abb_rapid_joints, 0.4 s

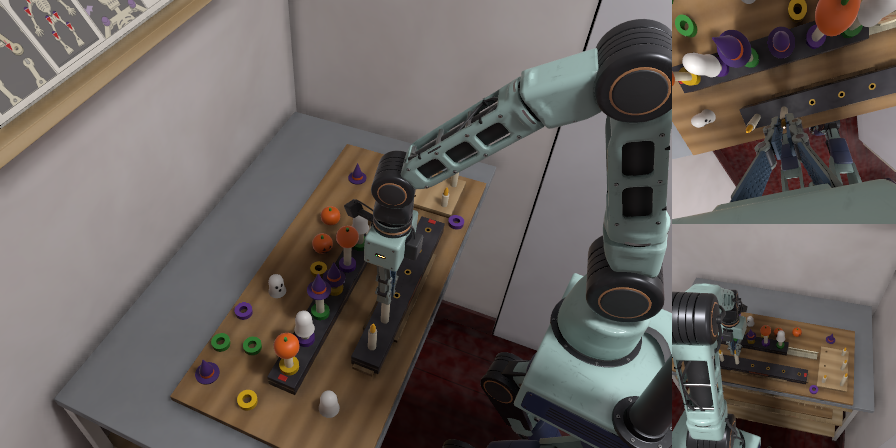R joints -14 10 3 126 -1 44 11, 380 110 139, 0 0 -100, 13 -99 0, 9. Torso joints 284. Base. Camera 90 715 1035, 38 -57 -73, -84 -54 -1
MoveAbsJ [-14.5,10.2,3.1,125.8,-0.6,43.7,10.6], vmax, fine, tool0;
g_MoveTo 8.8;
Set_torso [283.7];
Set_base [0.0,0.0,0.0];

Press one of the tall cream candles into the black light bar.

MoveAbsJ [-14.2,10.3,3.1,125.5,-0.2,44.2,10.0], vmax, fine, tool0;
g_MoveTo 20.0;
Set_base [-0.2,-0.1,0.0];
